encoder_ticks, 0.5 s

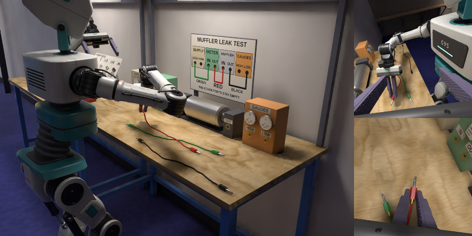R joints 69 42 -68 119 -102 74 8, 435 -42 77, 19 47 -86, 90 -43 -4, 16. L joints 71 56 -32 107 -38 89 -41, 332 128 352, -24 -86 -45, -96 28 -3, 128. Torso joints 334. Base. Camera -543 -1283 585, 66 67 -33, 71 -70 0
2836,2528,1278,3397,891,2885,2140,16,2853,2689,1684,3266,1613,3058,1581,128,334,0,0,2048

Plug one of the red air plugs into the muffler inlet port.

2852,2526,1293,3389,815,2913,2369,0,2853,2689,1684,3267,1613,3058,1581,128,334,0,0,2048
